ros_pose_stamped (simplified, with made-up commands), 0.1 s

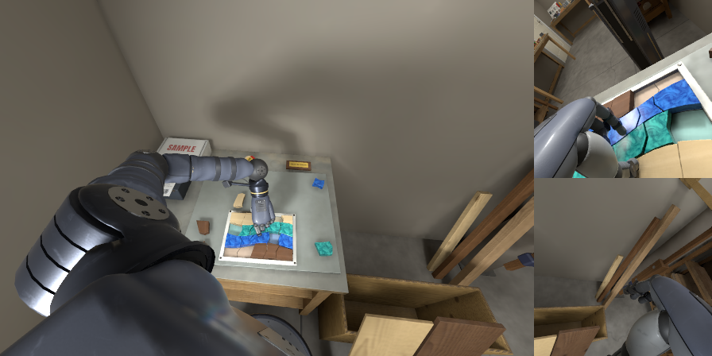R 487 -363 438, 0 0 -100, 100 0 0, 96, tips 15 -12 123, 21 106 124, 4 106 125, -13 107 122, -28 104 102. L 355 295 45, 0 0 -100, 65 76 0, 22, tips 15 -21 124, 15 -71 125, 7 -46 62, -10 -43 55, -22 -42 51. Head 40 50. Camera 109 49 735, 49 41 -77, 64 -77 0
right_pose: {position: {x: 0.4872, y: -0.3631, z: 0.4378}, orientation: {x: -0.707, y: -0.707, z: 0.000, w: 0.000}}
right_gripper: {position: 0.0960}
right_thumb: {thumb_x: 0.0149, thumb_y: -0.0120, thumb_z: 0.1231}
right_index: {index_x: 0.0211, index_y: 0.1056, index_z: 0.1242}
right_middle: {middle_x: 0.0039, middle_y: 0.1063, middle_z: 0.1253}
right_ring: {ring_x: -0.0125, ring_y: 0.1067, ring_z: 0.1216}
right_little: {little_x: -0.0282, little_y: 0.1043, little_z: 0.1022}
left_pose: {position: {x: 0.3547, y: 0.2953, z: 0.0446}, orientation: {x: 0.349, y: 0.937, z: -0.002, w: 0.001}}
left_gripper: {position: 0.0225}
left_thumb: {thumb_x: 0.0147, thumb_y: -0.0210, thumb_z: 0.1241}
left_index: {index_x: 0.0149, index_y: -0.0714, index_z: 0.1251}
left_middle: {middle_x: 0.0067, middle_y: -0.0455, middle_z: 0.0625}
left_ring: {ring_x: -0.0100, ring_y: -0.0433, ring_z: 0.0555}
left_little: {little_x: -0.0220, little_y: -0.0421, little_z: 0.0510}
head: {pan: 0.699, tilt: 0.873}

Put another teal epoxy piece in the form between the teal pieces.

right_pose: {position: {x: 0.4873, y: -0.3631, z: 0.4379}, orientation: {x: -0.707, y: -0.707, z: 0.000, w: 0.000}}
left_pose: {position: {x: 0.3543, y: 0.2955, z: 0.0443}, orientation: {x: 0.349, y: 0.937, z: -0.002, w: 0.001}}
left_gripper: {position: 0.0233}
left_thumb: {thumb_x: 0.0147, thumb_y: -0.0199, thumb_z: 0.1242}
left_index: {index_x: 0.0149, index_y: -0.0725, index_z: 0.1251}
left_middle: {middle_x: 0.0067, middle_y: -0.0456, middle_z: 0.0624}
left_ring: {ring_x: -0.0102, ring_y: -0.0435, ring_z: 0.0552}
left_little: {little_x: -0.0216, little_y: -0.0421, little_z: 0.0511}
